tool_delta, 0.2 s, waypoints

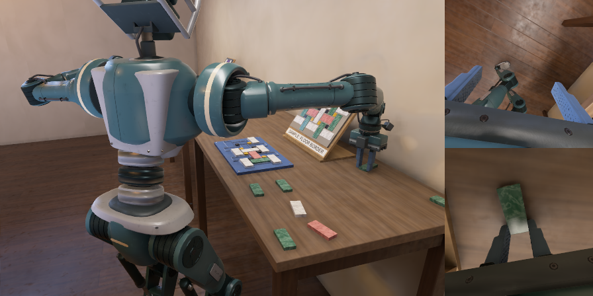R 485 467 1006, 0 100 -1, 57 -1 -82, 29. L -420 333 1281, 0 100 0, 86 0 50, 110. Base. Camera 485, -1 36 93, 100 3 0

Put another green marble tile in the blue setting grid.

R492494480500500491472 L500500500500500500500 B501500501
